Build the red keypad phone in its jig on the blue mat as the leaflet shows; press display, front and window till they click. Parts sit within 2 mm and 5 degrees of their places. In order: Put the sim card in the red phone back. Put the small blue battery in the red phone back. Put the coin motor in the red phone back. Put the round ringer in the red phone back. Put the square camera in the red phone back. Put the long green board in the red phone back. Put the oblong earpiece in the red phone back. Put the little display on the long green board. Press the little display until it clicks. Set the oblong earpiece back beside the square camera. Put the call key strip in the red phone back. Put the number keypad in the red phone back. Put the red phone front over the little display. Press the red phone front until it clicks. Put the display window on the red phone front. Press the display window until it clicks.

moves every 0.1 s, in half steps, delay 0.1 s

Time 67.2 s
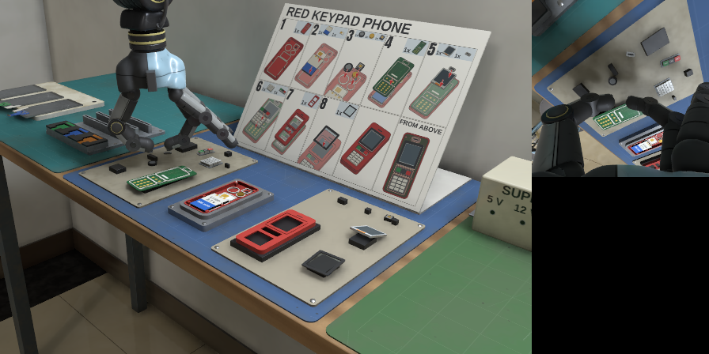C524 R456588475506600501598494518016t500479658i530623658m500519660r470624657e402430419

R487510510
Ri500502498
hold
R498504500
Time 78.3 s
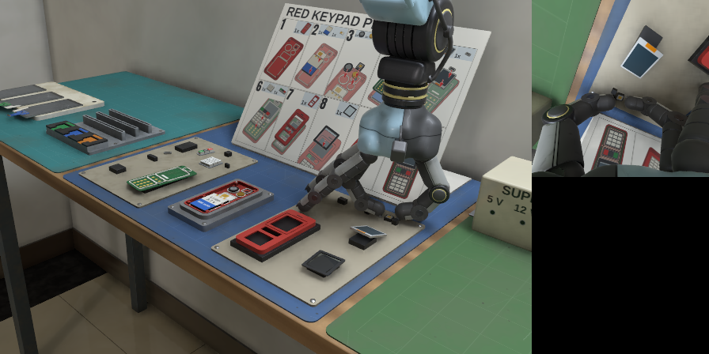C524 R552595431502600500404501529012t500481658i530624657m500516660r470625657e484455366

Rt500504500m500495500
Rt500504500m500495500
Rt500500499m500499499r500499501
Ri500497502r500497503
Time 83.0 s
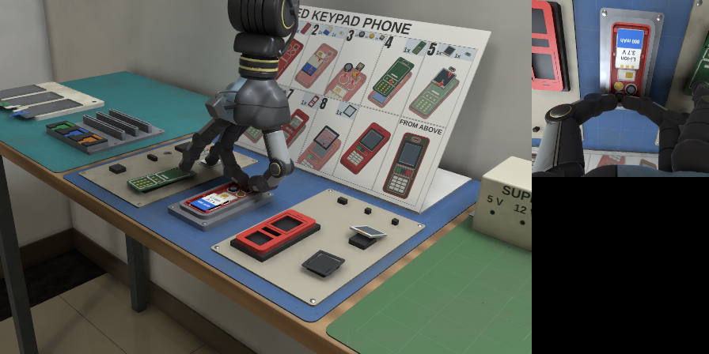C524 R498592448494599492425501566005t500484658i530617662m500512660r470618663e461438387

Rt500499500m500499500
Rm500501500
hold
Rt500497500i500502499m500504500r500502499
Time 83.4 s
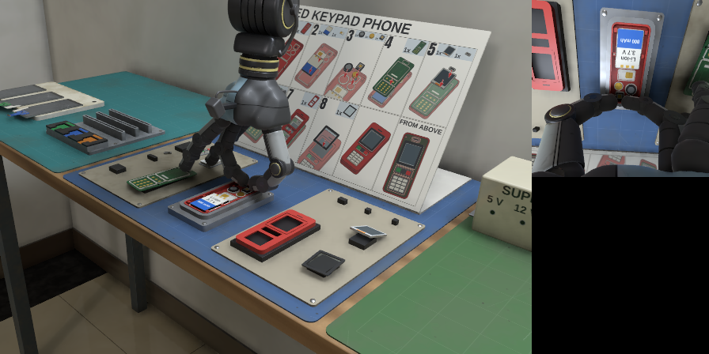C524 R498592448494599492425501566005t500483658i530617662m500512660r470618663e461438387

Rt500498500i500505497m500504500r500504497
Ri500505496r500504496
Ri500504497m500502500r500504497
R498498502r500504496
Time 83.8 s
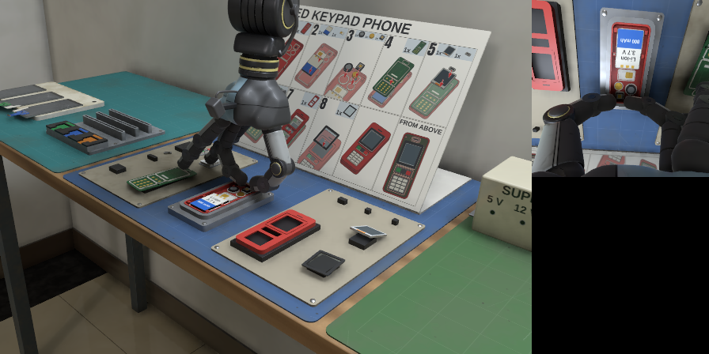C524 R498592448494599492425501566011t500481658i530622659m500516660r470620661e461438387

R498494502
R498484500r500502498
R498476500r500501499
R500476500
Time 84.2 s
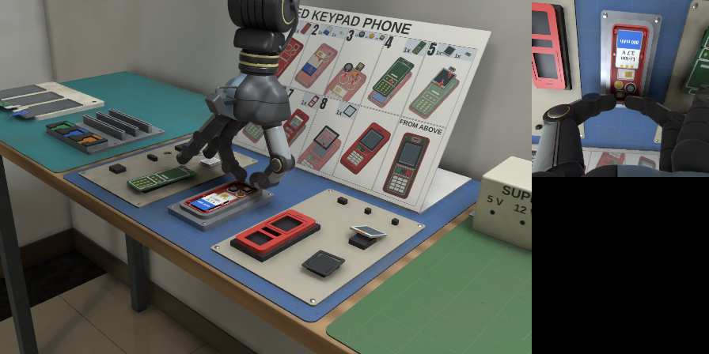C524 R498590448494599492425501566012t500481658i530624657m500516660r470624657e461437387

Ri500500499
R498500500
Ri500501499
hold
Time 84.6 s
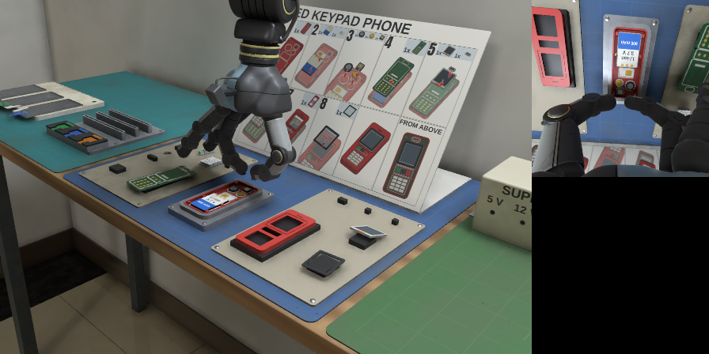C524 R498587448494599492425501566012t500481658i530623657m500516660r470624657e460435386

hold
R473500508502504498500t500499500m500502500
R444496516503506495500t500495500m500505500
R409496525505508493500t500492500m500508500
R392498532507508493500t500489500m500510500
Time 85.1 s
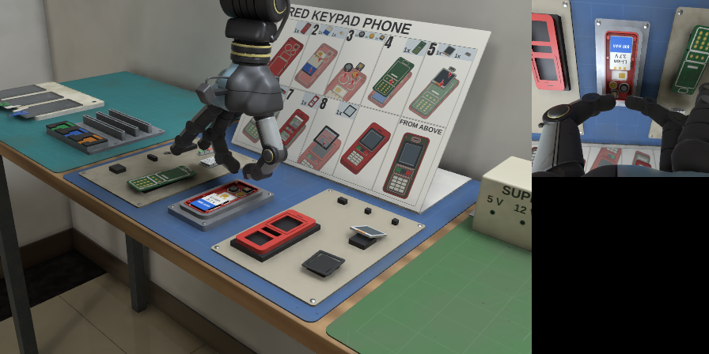C524 R493587449495600493427501568015t500480658i530625657m500518660r470624657e457433387

R382502534507510493500t500488500m500511500
R384504533507510495500t500489501m500510500
R401516527505508495500
R428528519506506497500t500496500
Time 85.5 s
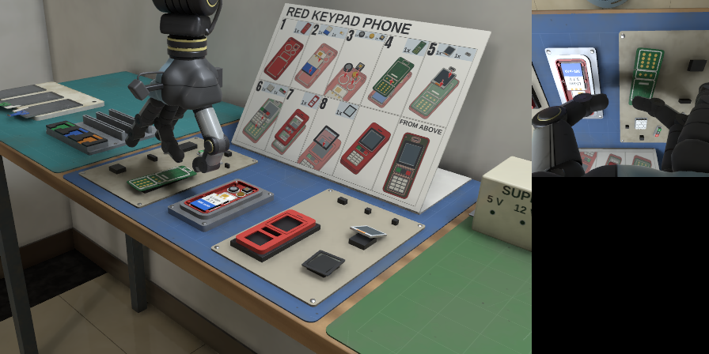C524 R470586456499600499432501573039t500468658i530625657m500530660r470624657e443425394

R461524512504504497500
hold
hold
R498502500
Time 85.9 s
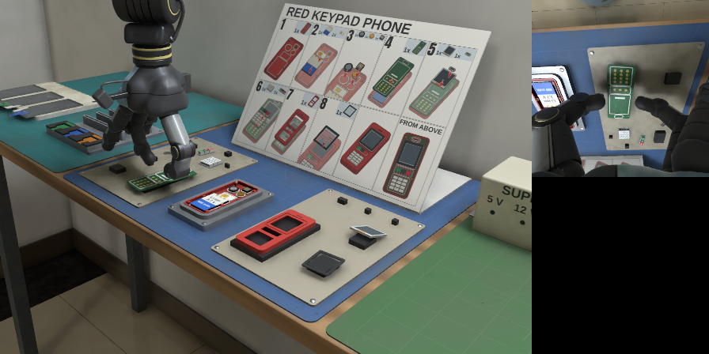C524 R461590459502600501434500575046t500464658i530625657m500534660r470624657e437425399

hold
hold
R494502503
R494502503
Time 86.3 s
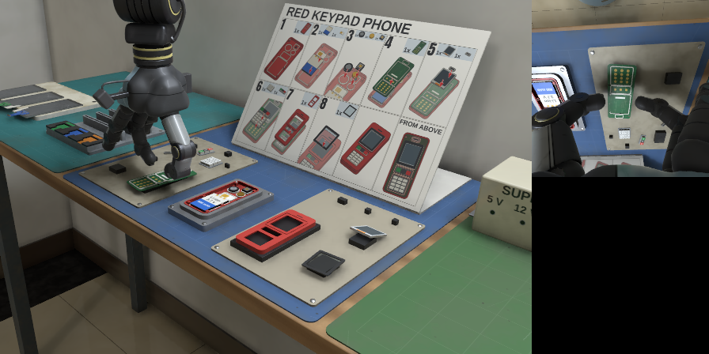C524 R461590459501600501434500575046t500464658i530625657m500534660r470624657e437425398

hold
hold
hold
R498512502
R498520502498500502500
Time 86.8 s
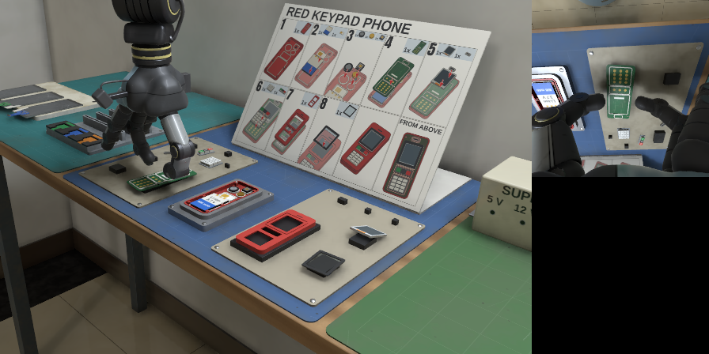C524 R461590459501600501434500575046t500464658i530625657m500534660r470624657e437425399

R498524500
R500520500500500500500
R498512500
hold
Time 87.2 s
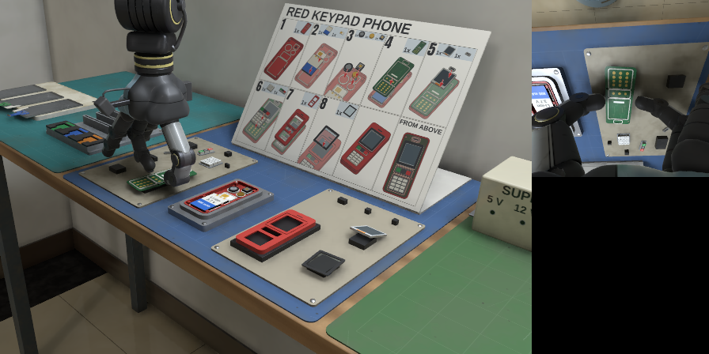C524 R461594459500600500434500575046t500464658i530625657m500534660r470624657e438428400

hold
hold
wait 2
R500502500
hold
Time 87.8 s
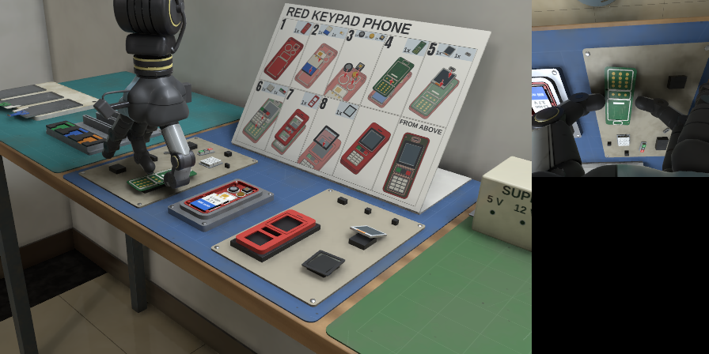C524 R460594459501600501434500575046t500464658i530625657m500534660r470624657e438428400

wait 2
Rm500498500
Rt500503500m500495500
Rm500495500
Rt500503500m500495500
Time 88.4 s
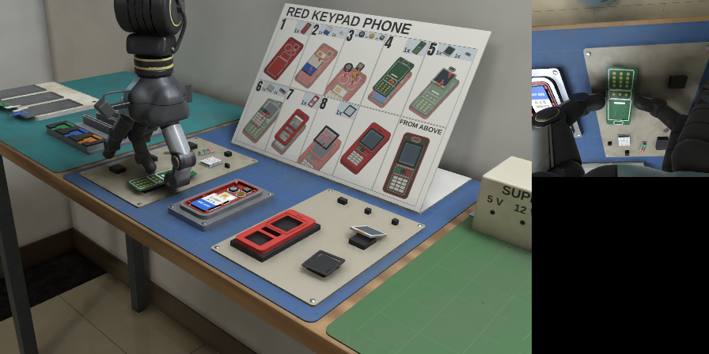C524 R461594459501600501434500575042t500465658i530625657m500531660r470624657e438428400

Rt500504500m500495500
Rt500506500m500495500
Rt500501499m500499499
Rt500501499i500496503m500498499r500496503
Ri500494505r500494505
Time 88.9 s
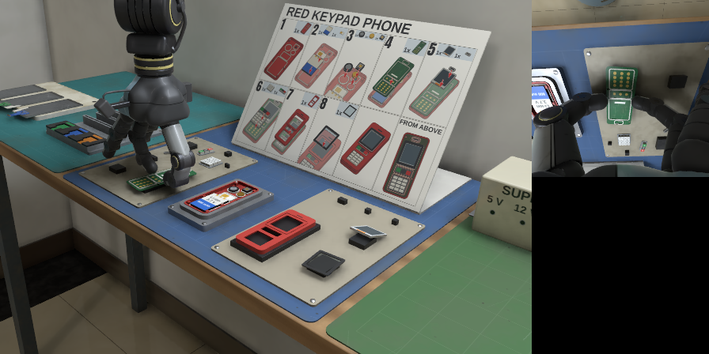C524 R461594459501600501434500575037t500468659i530625657m500528661r470624657e438428400

R498496502i500494505
R498488500i500495504r500496503
R498478500r500496503
R502474500
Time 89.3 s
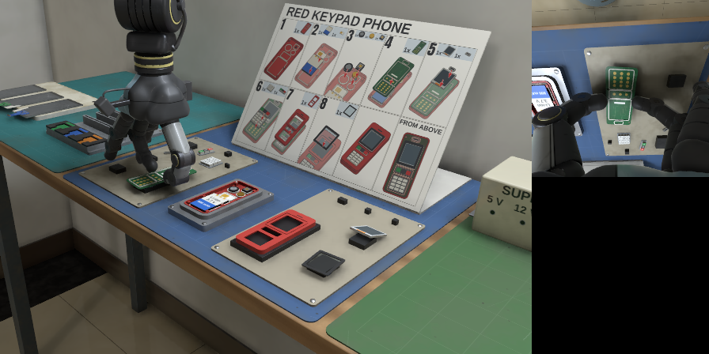C524 R461593459501600501434500575037t500467658i530618662m500528660r470619662e438427400

R517472489500498500500
R537478474500496500500
R560486457500494500500i500499501r500499501
R575496449500492500500
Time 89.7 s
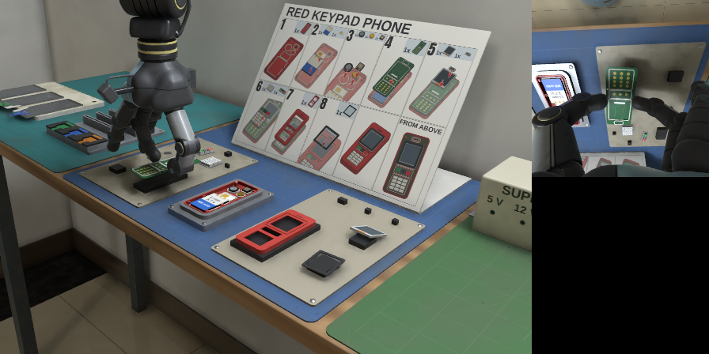C524 R464587456501600501433500574037t500467658i530617663m500528660r470616664e439424395

R581506444500492500500
R579512444500492500500
R566522452498494500500
R549528464498494500500
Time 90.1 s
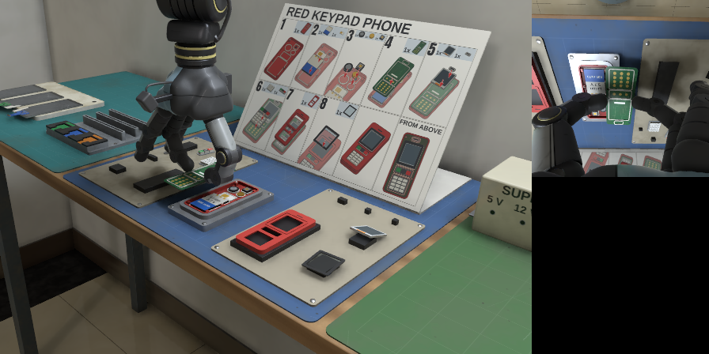C524 R481587445501600501429500570037t500467658i530616664m500528660r470615664e449424386

R526522484
R509510495
hold
R496502503
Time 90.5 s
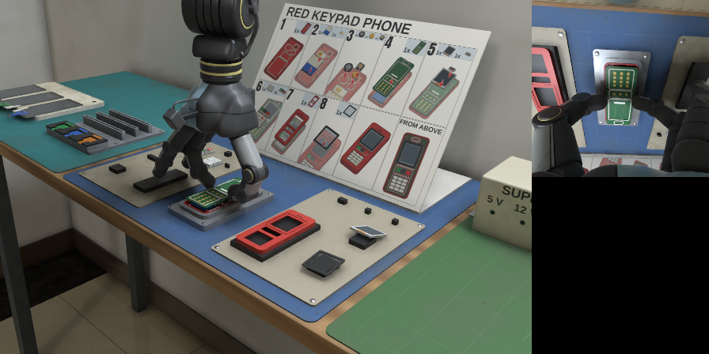C524 R488591440500600500427500568037t500467658i530616664m500528660r470615664e454427383

hold
hold
R498506500
R498508500502500498500
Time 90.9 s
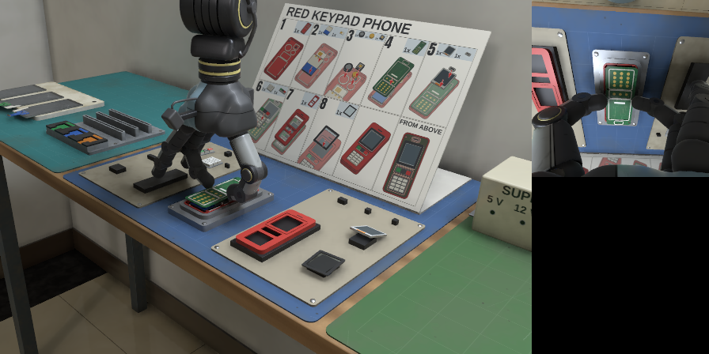C524 R487591440501600500427500568037t500467658i530616664m500528660r470615664e454427383

R498508500
R498506500
R500506500t500502499m500498499
hold
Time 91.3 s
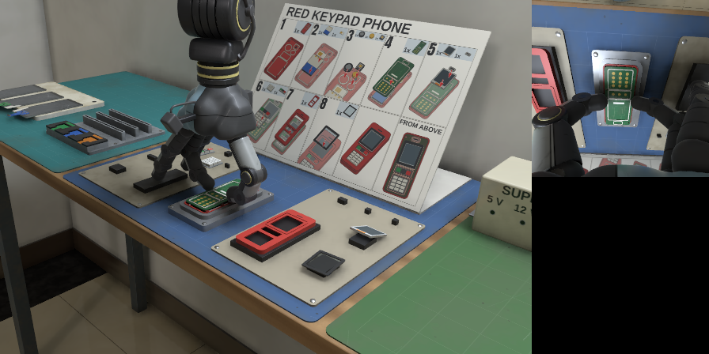C524 R487592440501600501427500568036t500468658i530616664m500527660r470615664e454427384

Rt500502500
hold
hold
Rt500500499i500502499m500500499r500502498
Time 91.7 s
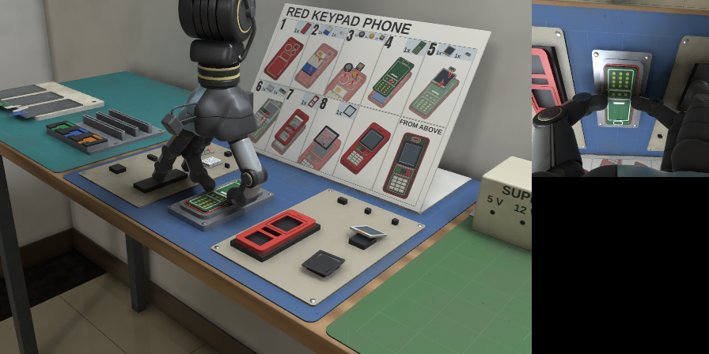C524 R488592440501600501427500568035t500468658i530616664m500527660r470615664e454427384

Rt500498500i500506495m500503500r500507495
Rt500497500i500508493m500506500r500509493
Rt500496500i500505495
Ri500505496
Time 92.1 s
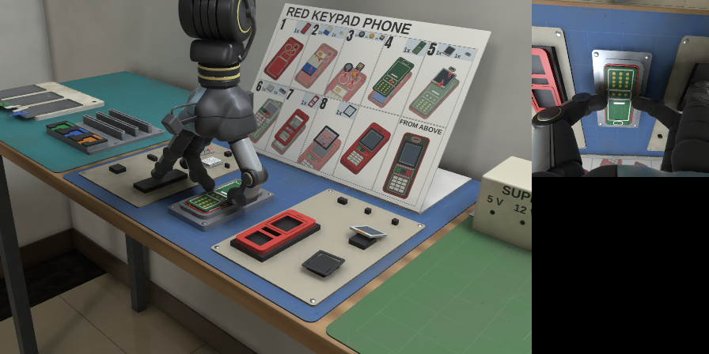C524 R488592440501600501427500568039t500467658i530619662m500529660r470622659e454427384

Rt500499500i500505496r500502498
Rr500503497
Ri500503497
R498496502
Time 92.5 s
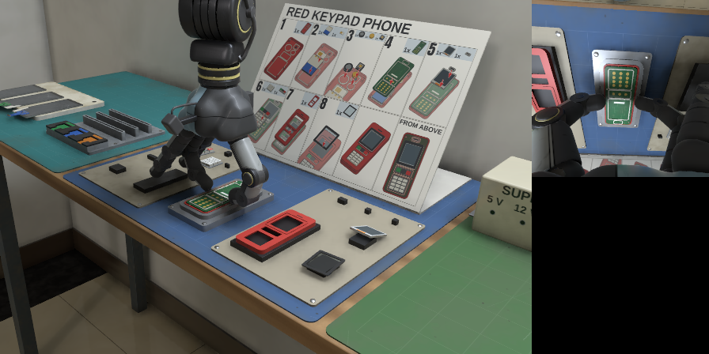C524 R488592440501600501427500568045t500465658i530623658m500533660r470622659e454427384

R498490502
R498480500
R498476500
R498482500
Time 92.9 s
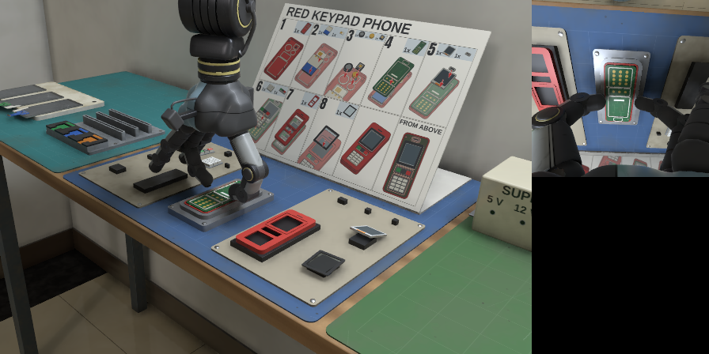C524 R488590440501600501427500568044t500465658i530624657m500533660r470622659e453425383

hold
hold
hold
R490498518500520500500t500505500m500497500r500502498
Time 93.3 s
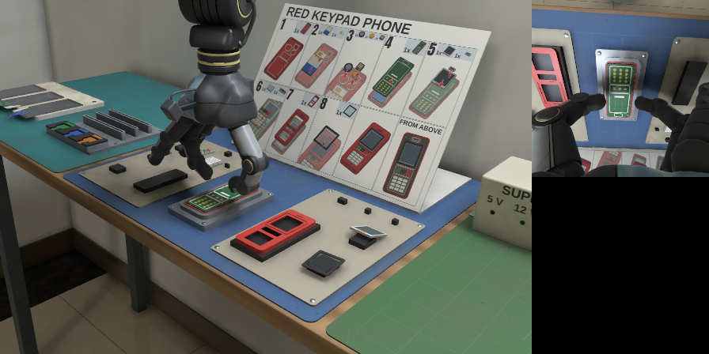C524 R488587440501600501427500568044t500465658i530624657m500533660r470622659e453424382

R481496533500542500500t500509500m500493500
R467496553500564498500t500511500m500490500
R461500564500578498500t500511500m500489500r500503497
R458502569502588498500t500500499m500497499
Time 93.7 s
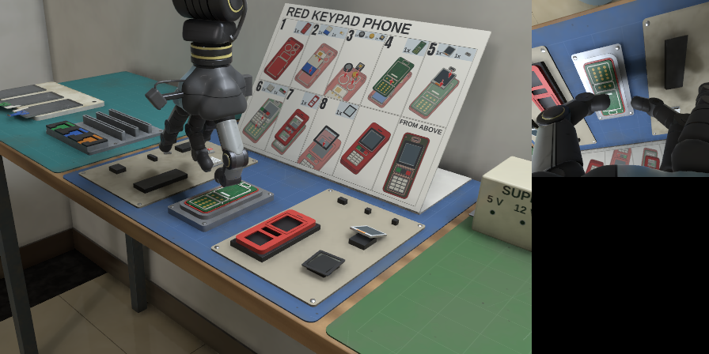C524 R484586447502600501454500589028t500474658i530624657m500525660r470621660e447424387

R460502569502590498500t500506496i500495504m500486493r500501499
R460502569502588498500t500497500i500501500m500498500r500504496
R460502569502588498500t500501501m500498502
R460504569502588498500t500502502
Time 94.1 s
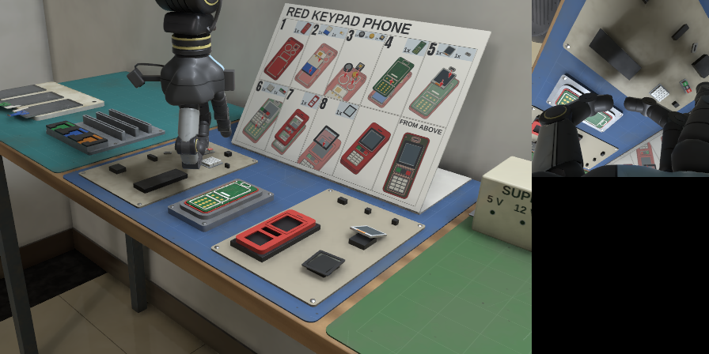C524 R475586461503600501516499599017t500477657i530623658m500517658r470620661e433426401

R460502569502588498500t500504499i500500501m500495498r500504497
R458502569504588497500t500513494i500494505m500480489r500501499
R458504569504590497500t500502500i500499500m500501501r500504496
R458504569504588497500i500502498
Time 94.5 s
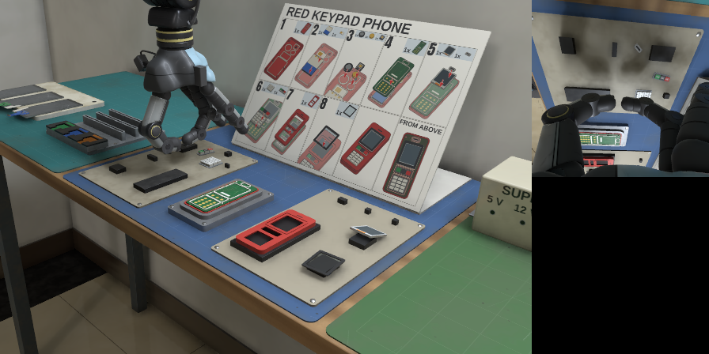C524 R467586475504600500572497570001t500483655i530620661m500507654r470622660e419430413

R460506569504586499500i500508493
R464516558504572499500
R474526544504554497500i500504496e468534531
R485522524502530498500i500500499e486522518
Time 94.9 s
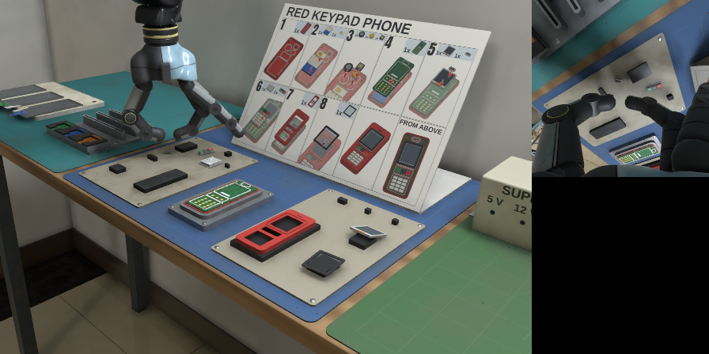C524 R460588488505600500598495520014t500480658i530625657m500518660r470625657e405437423

R493512509e505506503
Re515496494
Ri500501500
R498504500
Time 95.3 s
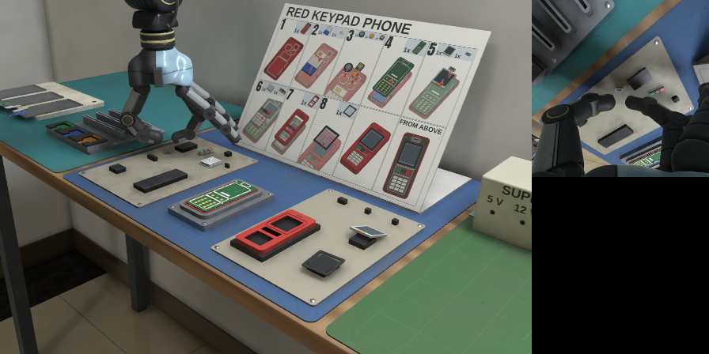C524 R459590490505600501599495511014t500480658i530624657m500518660r470625657e401441427

R498514500
R500524500502498498500
R500530500
R496526501
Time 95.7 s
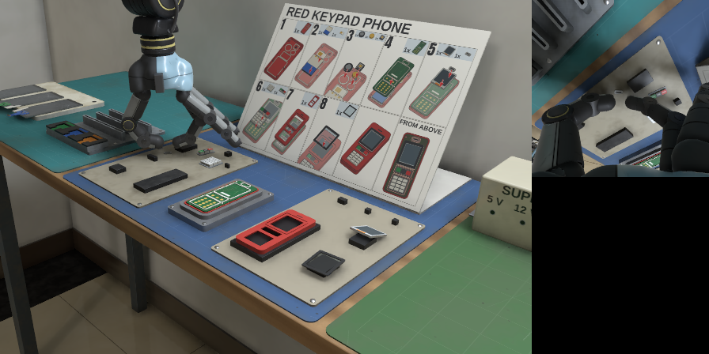C524 R459593490506600501599494512015t500480658i530625657m500518660r470625657e401442427

R496516503
R498506502
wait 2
Rt500502500m500498500
Rt500505500m500495500
hold
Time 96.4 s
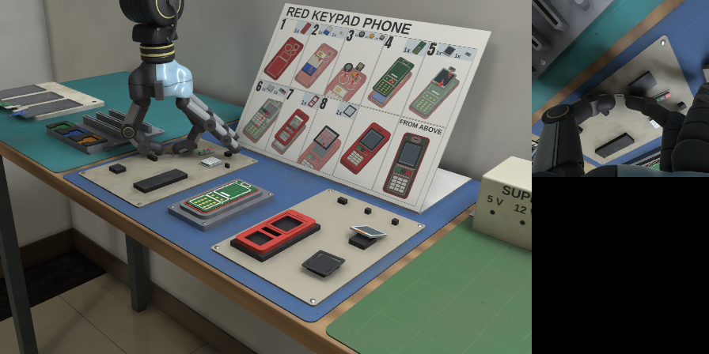C524 R459595490506600501599494512014t500480658i530625657m500517660r470625657e402444428

Rt500504500m500495500
Rt500499500m500499500
Rt500499499i500498501m500498498r500497502
Ri500497502r500496504
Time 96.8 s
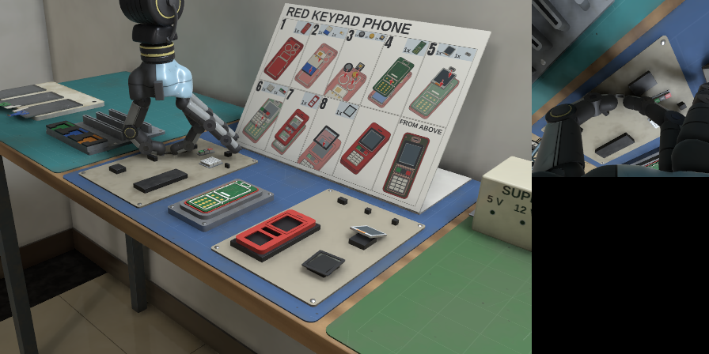C524 R459595490506600501599494512008t500483658i530625657m500514661r470625657e402444428

R498496500t500501499i500497502m500498499r500496504
R498488500i500496503r500496504
R498478502r500498502
R500472500500498500500i500497503
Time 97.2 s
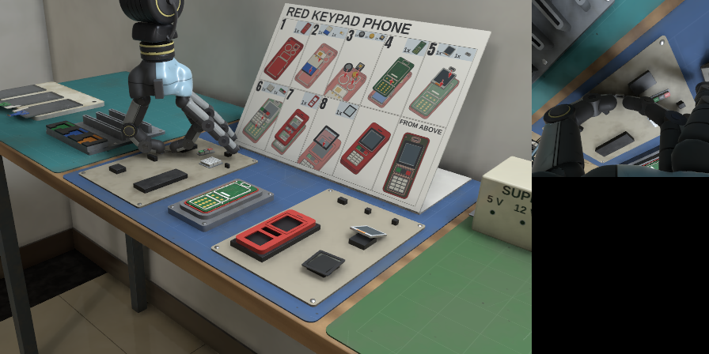C524 R459594490506600501599494512008t500482658i530621660m500513660r470621661e402443428

R510468488500480500500r500501499
R523466474498460502500
R539478460496438503500
R550492452496420503500
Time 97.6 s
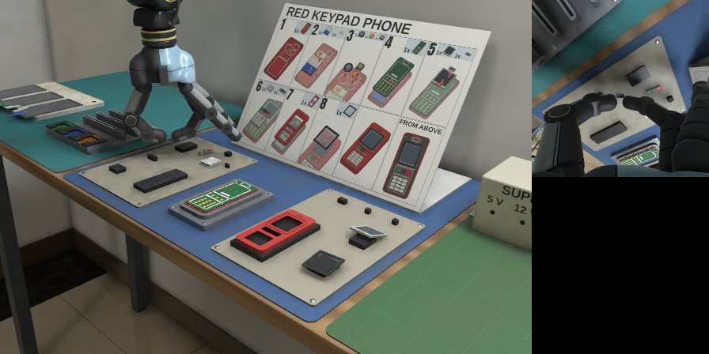C524 R461587488506600502596494526008t500482658i530618662m500514660r470619662e404437423

R553502448496412503500
R553502446498412502500
R551502446498412502500
R551502448500410502500
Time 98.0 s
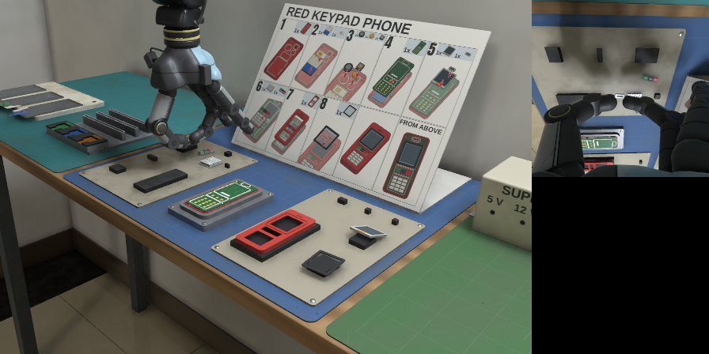C524 R472586477503600502565496576008t500482658i530618663m500514660r470618663e421432414

R551502450500410502500
R551502448500412502500
R549502448500412502500
R551504448502412502500
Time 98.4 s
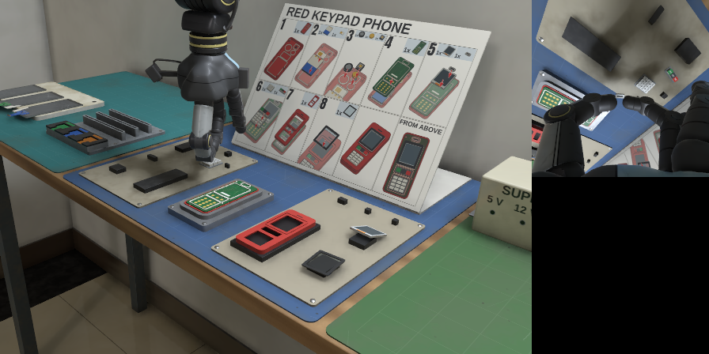C524 R483586466501600503507497600008t500482658i530618663m500514660r470618663e438430402

R551504448502412502500
R549506448502414502500
R540516458502426502500
R530526467502446500500
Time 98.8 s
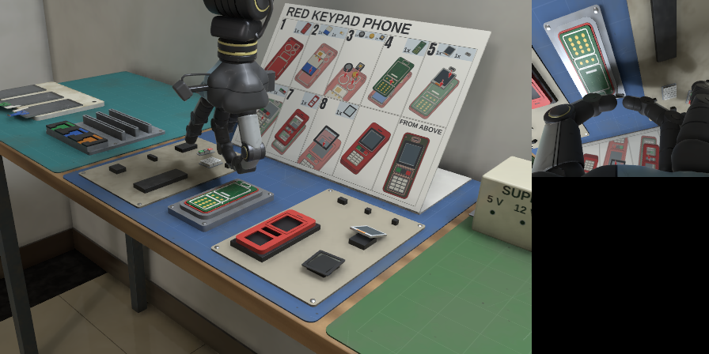C524 R493587455498600504446496584008t500482658i530618663m500514660r470618663e454430388

R516524484500472500500
R503512495500490500500
hold
hold
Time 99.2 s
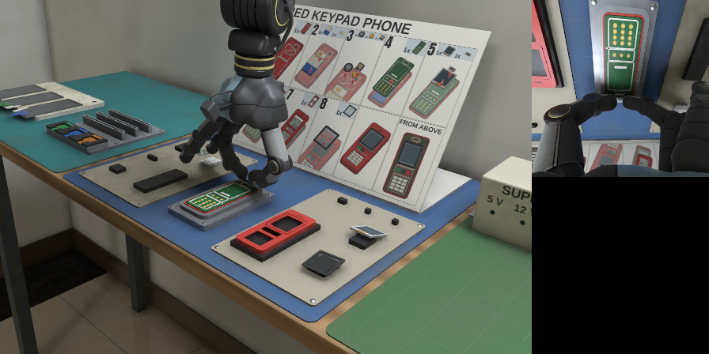C524 R498590451497600504426495567008t500482658i530618663m500514660r470618663e461434383

R498504500500498500500
R498508500
R500508498500498500500
R500508500
